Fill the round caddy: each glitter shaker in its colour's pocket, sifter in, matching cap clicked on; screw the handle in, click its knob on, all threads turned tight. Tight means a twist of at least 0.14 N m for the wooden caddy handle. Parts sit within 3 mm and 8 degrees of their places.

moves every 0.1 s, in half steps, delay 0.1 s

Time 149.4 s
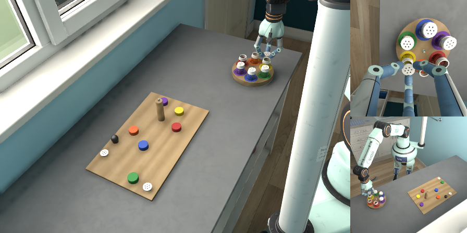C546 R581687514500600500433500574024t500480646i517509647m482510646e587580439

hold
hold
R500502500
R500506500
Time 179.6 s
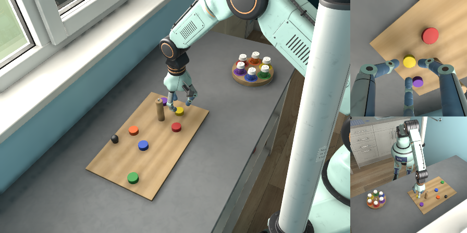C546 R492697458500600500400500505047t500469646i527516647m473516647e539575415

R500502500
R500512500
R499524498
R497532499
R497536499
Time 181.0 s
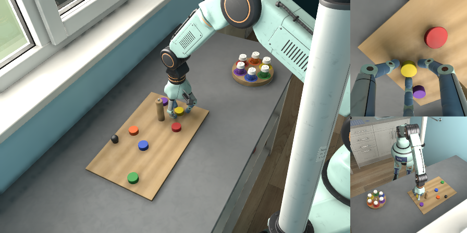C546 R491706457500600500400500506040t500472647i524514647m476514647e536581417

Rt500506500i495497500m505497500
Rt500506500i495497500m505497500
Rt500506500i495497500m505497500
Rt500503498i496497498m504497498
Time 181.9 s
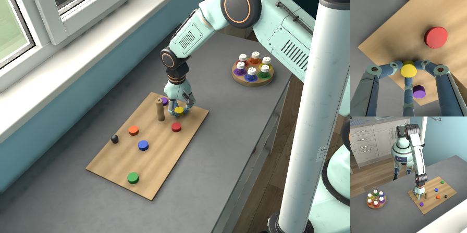C546 R491706457500600500400500506029t500477646i519511646m481511646e537580417

R514464508500502500500
R536458523500508500500
R557460538500516500500
R574466547497520499500
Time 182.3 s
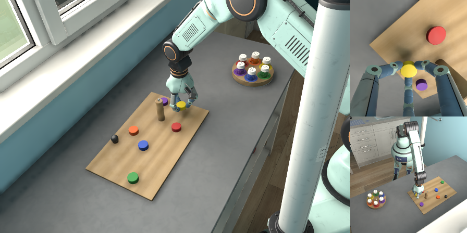C546 R495700460500600501400500508029t500477646i519511646m481511646e540575416

R584472553497520499500
R588478555500520500500
R585482554502522499500
R587484553499522498500
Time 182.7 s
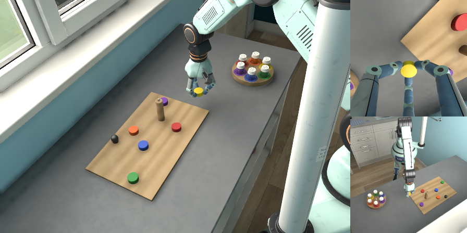C546 R512693471499600500403499523029t500477646i519511646m481511646e551570421

R586486556499520498500
R586486556502520499500
R587488553502522499500
R588488555500522500500
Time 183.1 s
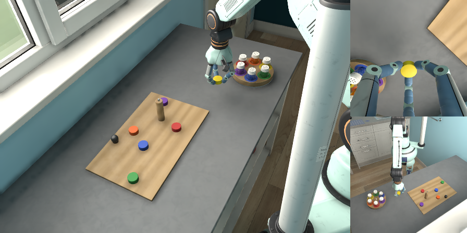C546 R531690482500600500408500538029t500477646i519511646m481511646e561568425

R586490556500520500500
R588490555500520500500
R587492553502520499500
R587492553501522497500
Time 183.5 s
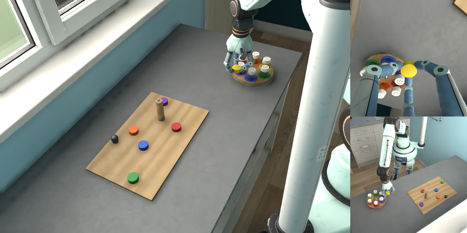C546 R553687496499600500416499554029t500477646i519511646m481511646e574571431

R586494556499522498500
R586496556500520500500
R580500550502518499500i482489490m517492492
R572502544502516499500
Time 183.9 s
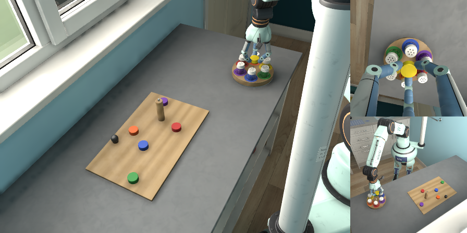C546 R569686506499600499424500566029t500477646i519511646m481511646e581575435

R551508532502514499500
R533512520500510500500
R518510510
R506506503502502499500
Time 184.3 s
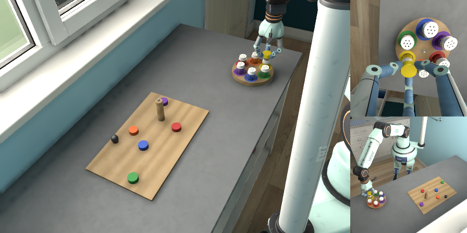C546 R582688514499600500432500573029t500477646i519511646m481511646e587582439

hold
hold
hold
R501502502
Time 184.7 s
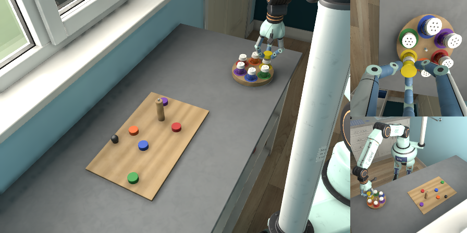C546 R582688514500600500432500574029t500477646i519511646m481511646e587581439

R500506500
R500510500
R498512501
R498512501
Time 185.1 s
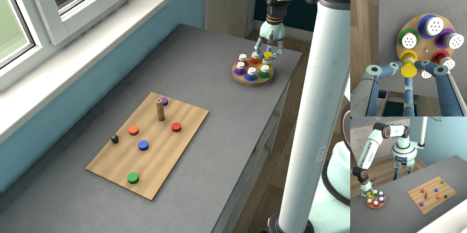C546 R582690514500600500432500574029t500477646i519511646m481511646e587582440

R500510500498500501500
R500510500
R500512500
R500512500
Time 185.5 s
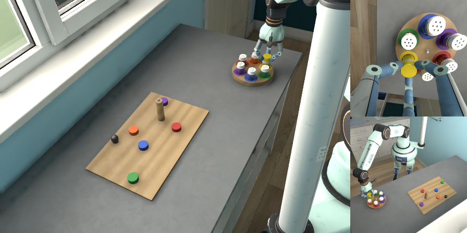C546 R582693514500600499432500574029t500477646i519511646m481511646e587585441

R500510500
R500510500
R500510500
R500512500
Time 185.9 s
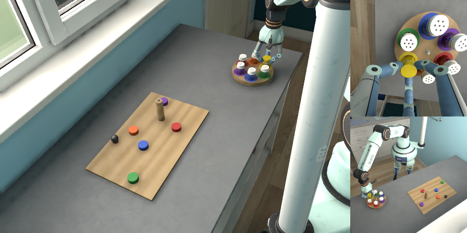C546 R582694514500600500432500574029t500478646i519511646m481511646e587585441

R500516500
R500520500
R501502502
R500500500
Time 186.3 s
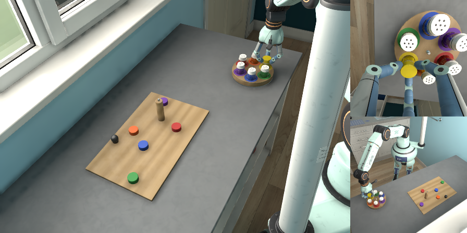C546 R582694515500600500432500574029t500478646i519511646m481511646e587586441

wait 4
Rt500513495i483490492m516492493
Rt500506498i492495497m508496497
Rt500499500i500500501m500500501
Rt500498500i502501500m498501500
Rt500496500i503502500m496502500
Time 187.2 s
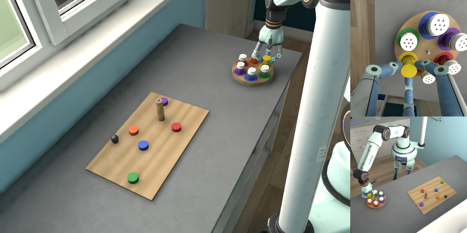C546 R582694515500600500432500574031t500476646i520512647m480512647e587586441

Rt500493500i506504499m494503499
Rt500493500i506504500m494504500
Rt500496500i504502500m496502500
hold
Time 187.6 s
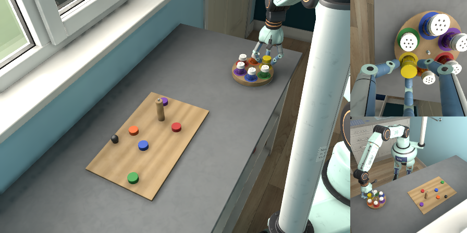C546 R582695515500600500432500574045t500469646i526515646m474515646e587586441

R499490498
R497474499
R479466492500496500500
R451466480500488500500
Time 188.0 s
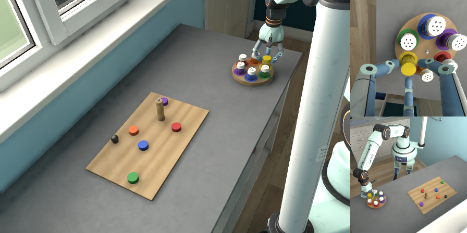C546 R582691514500600500432500574046t500469646i527515646m473515646e587584440

R426478469499482498500
R410490465499480498500
R401498461500478500500
R400502459500476500500
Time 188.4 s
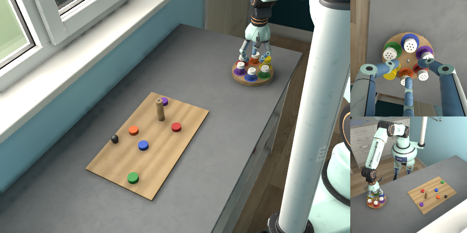C546 R565687507500600500423501564046t500469646i527515646m473515646e579578436

R400506459500476500500
R402510460500478500500
R402510460500478500500
R401512458498478501500
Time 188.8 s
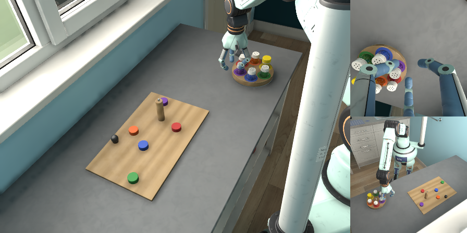C546 R543689499501600500413501549046t500469646i527515646m473515646e568575432

R401514458499478503500
R402514460501478502500
R400512459500476500500
R400512459500476500500
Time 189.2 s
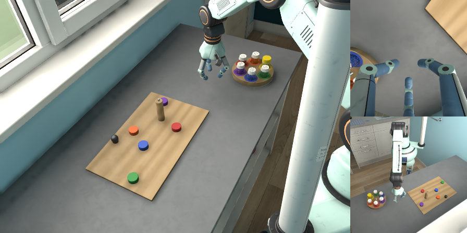C546 R521692490501600500406500533046t500469646i527515646m473515646e557577429

R402512460500478500500
R400512459500478500500
R402514460499478503500
R405514461499478503500
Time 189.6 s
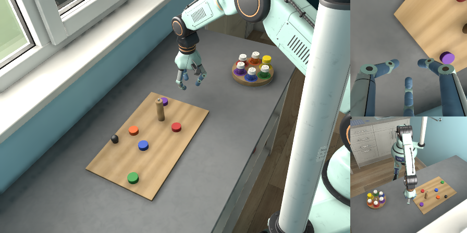C546 R499694481501600500401501516046t500469646i527515646m473515646e545582425

R411512464500480500500
R421510468500482500500
R439508475501486502500
R460504484501490502500
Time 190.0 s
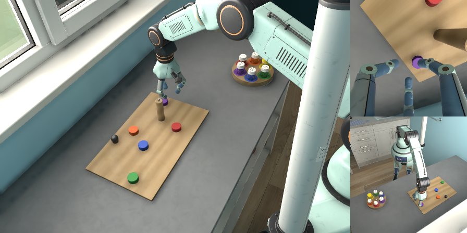C546 R480697473501600500400501502046t500469646i527515646m473515646e535591420

R479502492
hold
hold
R500502500
R497512499500498500500
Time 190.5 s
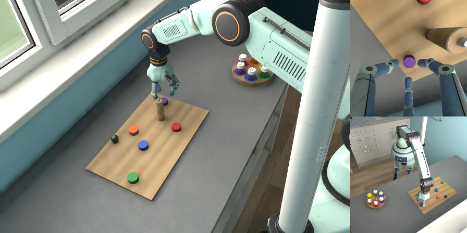C546 R476697472500600501400500499046t500469646i527515646m473515646e532593419

R497524499
R497536499
R498538501
R500530500
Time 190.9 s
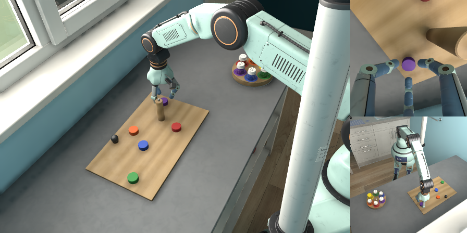C546 R476703472501600500400501498046t500469646i527515646m473515646e531599420

R500520500
R500510500
hold
hold
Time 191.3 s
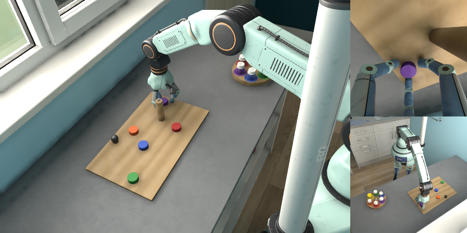C546 R476707472500600500400500498046t500469646i527515646m473515646e531601420

Rt500504500i496498500m504498500
hold
Rt500504500i496498500
Rt500504500i496498500m504498500
Rt500504500i496498500m504498500
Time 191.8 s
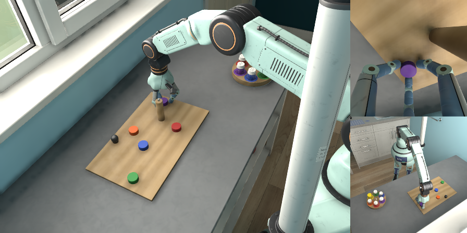C546 R476707472500600501400500498038t500473646i523513646m477513646e531601420

Rt500504500i496498500m504498500
Rt500504500i496498500m504498500
Rt500502499i496498498m503498498
Rt500507497i489494495m510494495
Rt500512494i483490491m516490491
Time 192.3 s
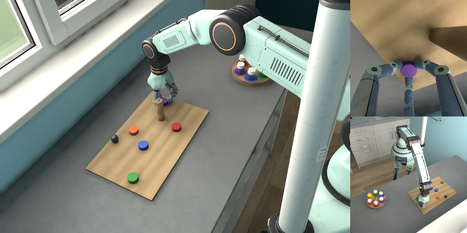C546 R476707472500600501400500498032t500476647i520512647m479512647e531600420

R500498500t500513494i483490491m517490491
R501486502
R506474503
R532468516500498500500i484492492
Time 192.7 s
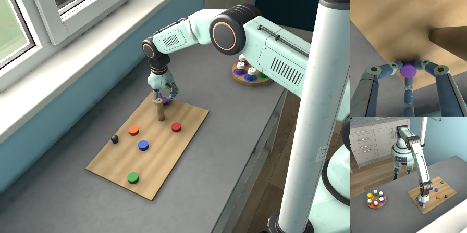C546 R476706472500600501400500498029t500477646i519510646m480511646e531600420

R561468529500496500500
R582470537498494501500
R589474541500494500500
R593476543499494498500
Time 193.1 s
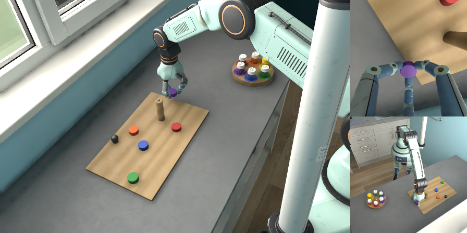C546 R490698478500600500400500494029t500477646i519511646m480511646e541587424

R590478542499494498500
R594478545499494498500
R595478544500494500500
R594480542500494500500
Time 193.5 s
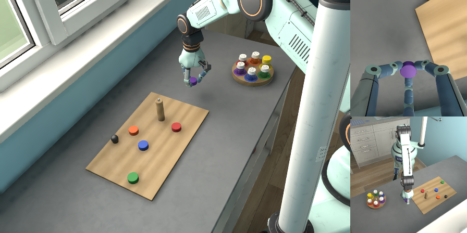C546 R508694486500600500400500490029t500477646i519511646m480512646e549582427

R593480543501494497500
R593482543501492497500
R594484545
R593486543500494500500
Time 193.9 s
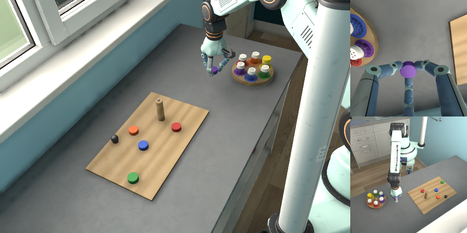C546 R528689496500600500401500485029t500477646i519511646m480512646e560578431

R589488541500492500500
R582492537499494498500
R568498532501496497500
R545506522
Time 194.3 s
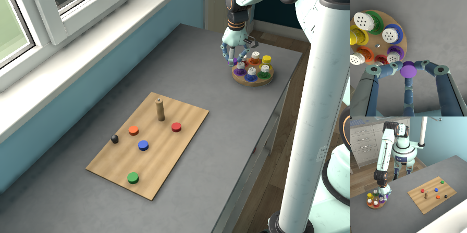C546 R548687505500600500402500481029t500477646i519511646m480512646e570578434

R526512513500498500500
R512508505
hold
R500500500
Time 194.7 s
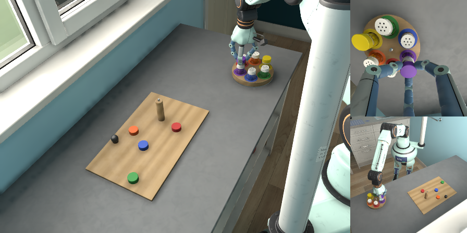C546 R555688508500600500402500479029t500477646i519511646m480512646e573580436

hold
R500502500
R500506500
R500508500
R501510502
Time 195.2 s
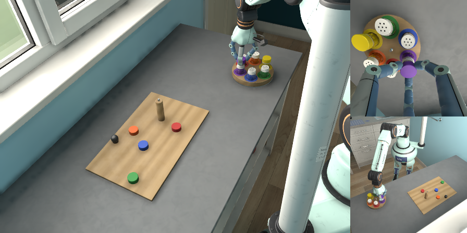C546 R555689508500600500402500479029t500477646i519511646m480512646e573580436

R501512502
R500512500
R500510500
R500510500
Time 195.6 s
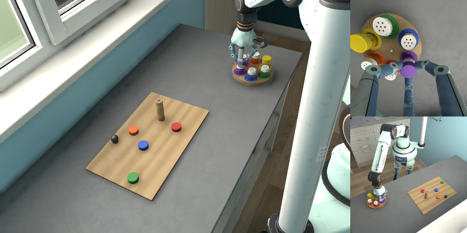C546 R555691508500600500402500479029t500477646i519511646m480512646e573582437

R500510500
R500510500
R500512500
R500512500
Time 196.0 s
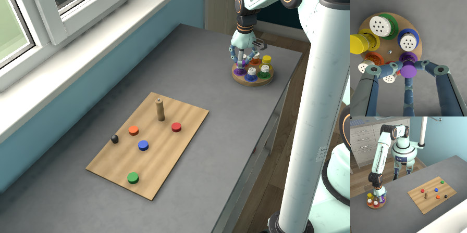C546 R555694508500600500402500479029t500477646i519511646m480512646e573583438

R500510500
R500514500
R500518500
R500520500i483493492
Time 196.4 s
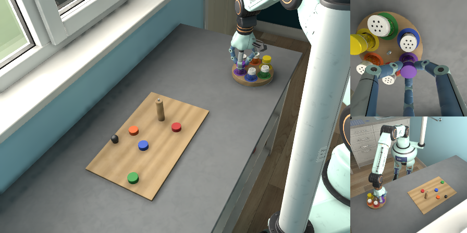C546 R555695508500600500402500479029t500478645i519510646m480511645e573584438

R500500500
Ri484491492
hold
hold
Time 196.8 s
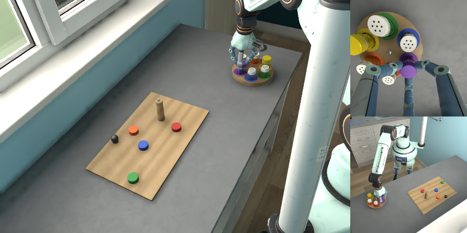C546 R555695508500600500402500479029t500478645i519511645m480511645e573584438

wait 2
Rt500508497i488494495m512493495
Rt500502499i496498499m504498499
Rt500499500i501501500m499501500
Rt500497500i503502500m497502500
Rt500496500i504502500m496502500
hold
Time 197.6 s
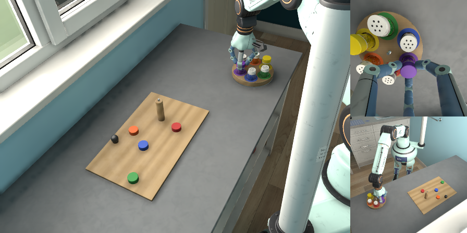C546 R555695508500600500402500479034t500475645i521512646m478513646e573584438

Ri504502500
Rt500498500i503502500m498501500
R499496498t500497501m498501501
R499482498i502502501
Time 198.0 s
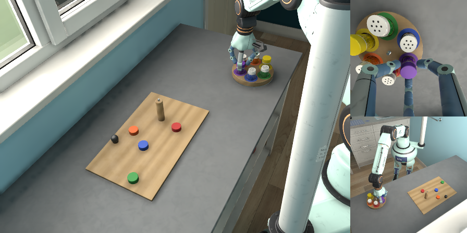C546 R555695508500600500402500479042t500471646i525514646m475514646e573584438

R497468495m498501501
R482458481500506500500
R464456463500514500500
R446468444499518498500
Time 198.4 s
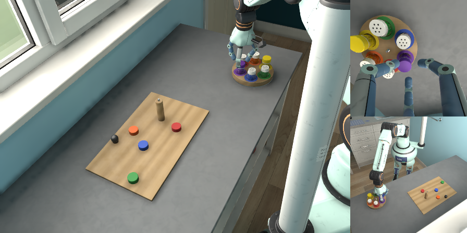C546 R552688505500600500402500482045t500470646i527515647m474515647e572579436

R436484431499520498500
R429496426500520500500
R427504422498520501500
R428512421498520501500t500499500
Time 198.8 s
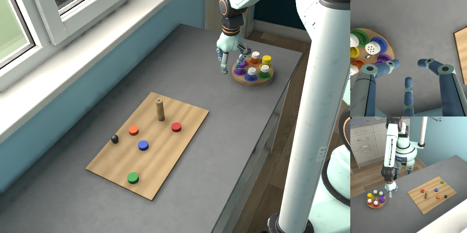C546 R538685490501600501400501497045t500470646i527515647m473515647e566569428

R427516422498520501500
R428516424498522501500
R430518425498520501500
R429520423498520501500
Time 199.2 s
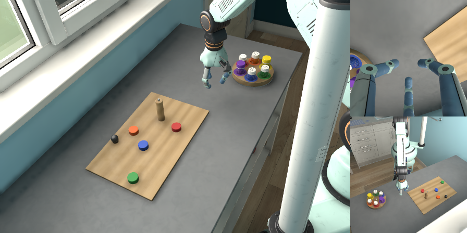C546 R522688473501600500401501513046t500469646i527515647m473515647e557565421

R428520424500520500500
R428520424500520500500
R429520423499522503500
R429520423499522503500
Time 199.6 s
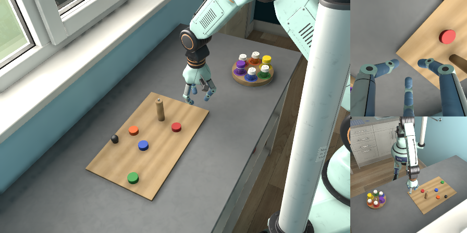C546 R505693455501600500405501530046t500469646i527515647m473515647e546565413

R431518427498520501500
R439516436498516501500
R451514448498514501500
R466510462498510501500
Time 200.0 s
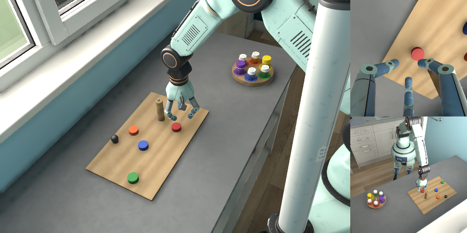C546 R493696442501600500409501542046t500469646i527515647m473515647e539567409

R477506476501506502500
R488502488
hold
hold
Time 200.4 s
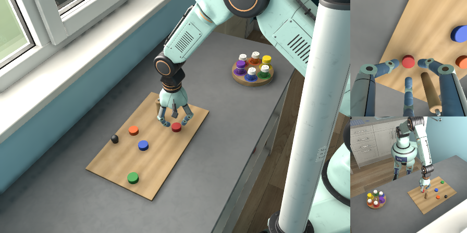C546 R488697437501600500411500545046t500469646i527515647m473515647e535568406

R501502502
R501512502
R503524501
R503534501
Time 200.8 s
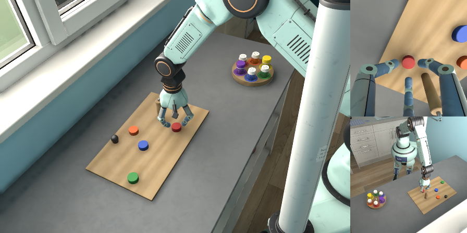C546 R489699437500600500411500545046t500469646i527515647m473515647e535569406

R500538500
R498530501
R500520500
hold
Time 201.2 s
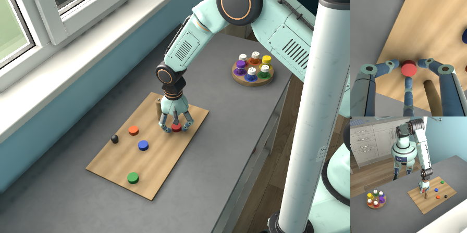C546 R489706438500600500411500545046t500469646i527515647m473515647e533574408

hold
hold
Rt500504500i495497500m505497500
hold
Rt500504500m505497500
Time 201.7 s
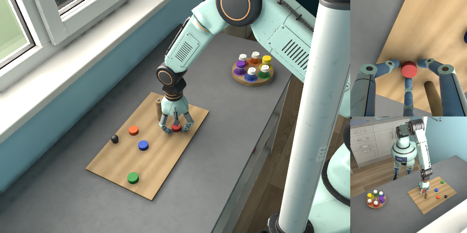C546 R489707437500600500411500545042t500470646i525514647m475514647e533574408

Rt500504500i495497500m505497500
Rt500504500i495497500m505497500
Rt500504500m505497500
Rt500501500i498499499m502499499
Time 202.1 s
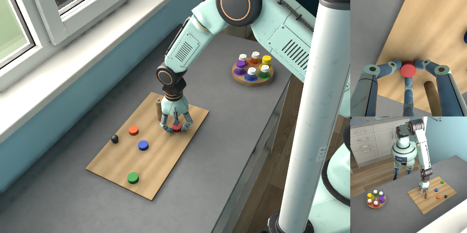C546 R489706437500600500411500545033t500475646i521512647m479512647e533574408

R500502500t500506498i491495496m509495496
Rt500511495i485492492m515491492
Rt500514494i481490490m519489490
R500498500i482490491m518490490
R501484502i483490491
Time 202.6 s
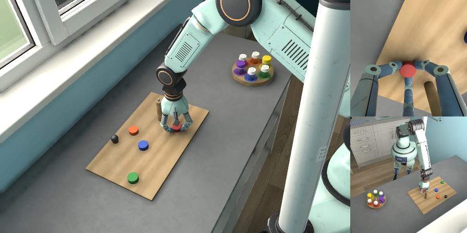C546 R489707437500600500411500545029t500476646i519511646m481511647e533574408

R503470505498502501500
R520460523498504501500
R538456545499506498500m517490491
R554462564499508498500
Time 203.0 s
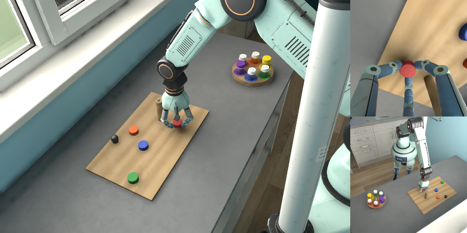C546 R491701440500600500411500546029t500476646i519510646m482511646e536570408

R562470575500510500500
R564476578502510499500
R567480579502510499500
R568484581500510500500
